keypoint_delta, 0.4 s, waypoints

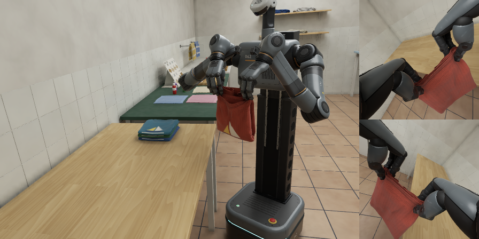R 155 270 1109, 11 99 -6, -49 1 -87, 0, tips 16 34 123, 24 49 125, 6 51 126, -13 47 121. L 246 271 1023, -7 99 10, 81 0 58, 0, tips 13 -34 123, 24 -48 124, 6 -51 126, -13 -47 121. Base. Camera 586, -2 33 94, 100 7 0

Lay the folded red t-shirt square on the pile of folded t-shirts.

R499500501501499500501499500t506536483i498479489m500486491r500501500 L500500501500499499500499499t509466483i498521489m500515492r500499500 B516498357
